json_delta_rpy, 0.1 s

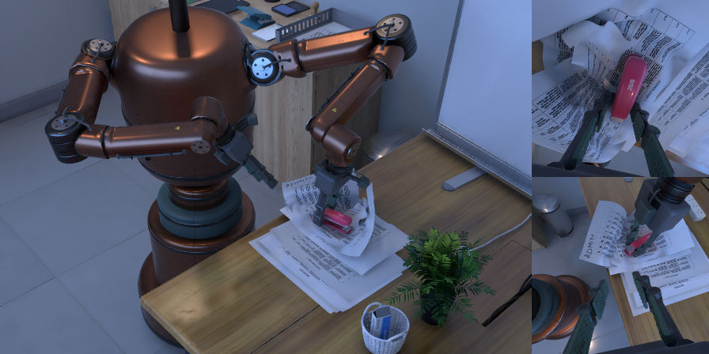R 404 257 172, -20 51 -84, 76 62 19, 50. L 386 422 37, -13 -14 -98, 82 -57 -3, 41. Camera 1918 377 1296, -80 -6 -59, -6 100 -2

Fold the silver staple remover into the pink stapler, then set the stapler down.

{"right": {"position": {"x": -11.3, "y": 14.3, "z": -7.5}, "rotation": {"roll": 1.5, "pitch": 1.7, "yaw": -3.1}}, "left": {"grip": 0.26}}
